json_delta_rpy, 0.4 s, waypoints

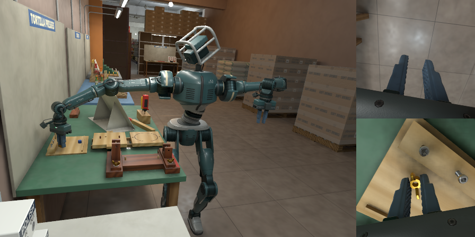R 221 -785 837, 1 2 -100, -58 -82 -2, 15. L 366 297 1043, -1 -1 -100, 2 100 -1, 23. Base. Camera 1473 -431 1387, -93 21 -29, 20 98 8

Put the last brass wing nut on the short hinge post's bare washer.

{"right": {"position": {"x": 0.0, "y": 0.0, "z": 30.0}, "rotation": {"roll": -0.7, "pitch": 0.2, "yaw": 0.0}, "grip": 0.09}, "left": {"position": {"x": -0.3, "y": 0.3, "z": -0.6}, "rotation": {"roll": 0.1, "pitch": 0.0, "yaw": 0.0}}}
